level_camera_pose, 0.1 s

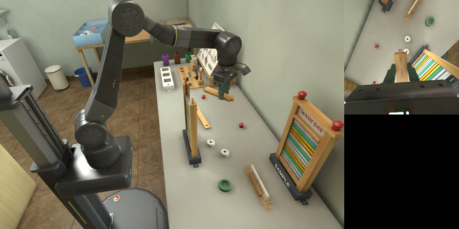R 182 495 741, 0 100 3, -69 2 -73, 31. Base. Camera 814, -6 62 78, 100 9 0
R545624435500600503431502427031 B500500500

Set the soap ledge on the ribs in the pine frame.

R537610433499600503415501447021
